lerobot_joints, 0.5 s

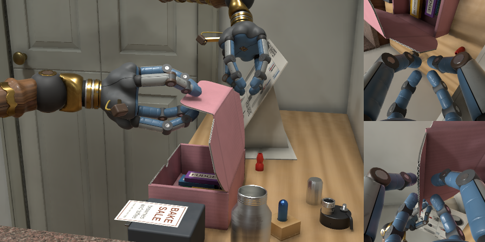R joints 69 45 -119 115 -44 -38 -52, 726 -72 236, 93 35 -9, -31 64 -71, 42, tips 0 -31 179, 29 0 178, 0 30 178, -27 -2 179. L joints 49 67 -88 77 105 -58 -17, 817 169 215, 18 -68 -71, -78 34 -52, 22, tips 0 21 179, 20 0 179, 0 -20 179, -20 0 179. Torso joints 454. Base. Camera 934 -1014 494, -22 93 -30, 97 23 0
{"right_j1.pos": 69.4, "right_j2.pos": 44.6, "right_j3.pos": -118.9, "right_j4.pos": 115.3, "right_j5.pos": -44.0, "right_j6.pos": -38.1, "right_j7.pos": -51.6, "right_grip.pos": 21, "right_thumb_x.pos": 0.0, "right_thumb_y.pos": -31.4, "right_thumb_z.pos": 178.6, "right_index_x.pos": 29.5, "right_index_y.pos": 0.4, "right_index_z.pos": 178.1, "right_middle_x.pos": 0.2, "right_middle_y.pos": 29.9, "right_middle_z.pos": 178.2, "right_ring_x.pos": -26.8, "right_ring_y.pos": -1.5, "right_ring_z.pos": 178.7, "left_j1.pos": 48.9, "left_j2.pos": 67.2, "left_j3.pos": -88.4, "left_j4.pos": 77.1, "left_j5.pos": 104.8, "left_j6.pos": -58.1, "left_j7.pos": -16.8, "left_grip.pos": 11, "left_thumb_x.pos": 0.0, "left_thumb_y.pos": 20.7, "left_thumb_z.pos": 178.8, "left_index_x.pos": 20.5, "left_index_y.pos": 0.0, "left_index_z.pos": 178.6, "left_middle_x.pos": 0.0, "left_middle_y.pos": -20.5, "left_middle_z.pos": 178.7, "left_ring_x.pos": -20.4, "left_ring_y.pos": 0.0, "left_ring_z.pos": 179.0, "t1.pos": 454.0, "forward.pos": 0.0, "left.pos": 0.0, "turn_left.pos": 0.0}

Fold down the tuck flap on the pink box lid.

{"right_j1.pos": 69.0, "right_j2.pos": 51.1, "right_j3.pos": -120.9, "right_j4.pos": 126.5, "right_j5.pos": -28.0, "right_j6.pos": -48.9, "right_j7.pos": -56.7, "right_grip.pos": 25, "right_thumb_x.pos": 0.0, "right_thumb_y.pos": -34.1, "right_thumb_z.pos": 179.2, "right_index_x.pos": 33.7, "right_index_y.pos": 0.4, "right_index_z.pos": 178.9, "right_middle_x.pos": 0.2, "right_middle_y.pos": 33.3, "right_middle_z.pos": 179.4, "right_ring_x.pos": -35.0, "right_ring_y.pos": 0.0, "right_ring_z.pos": 179.3, "left_j1.pos": 48.9, "left_j2.pos": 67.2, "left_j3.pos": -88.4, "left_j4.pos": 77.1, "left_j5.pos": 104.8, "left_j6.pos": -58.1, "left_j7.pos": -16.8, "left_grip.pos": 11, "left_thumb_x.pos": 0.0, "left_thumb_y.pos": 21.0, "left_thumb_z.pos": 179.2, "left_index_x.pos": 20.9, "left_index_y.pos": 0.0, "left_index_z.pos": 178.8, "left_middle_x.pos": 0.0, "left_middle_y.pos": -20.8, "left_middle_z.pos": 178.9, "left_ring_x.pos": -20.7, "left_ring_y.pos": 0.0, "left_ring_z.pos": 179.1, "t1.pos": 454.0, "forward.pos": -0.1, "left.pos": 0.0, "turn_left.pos": 0.0}
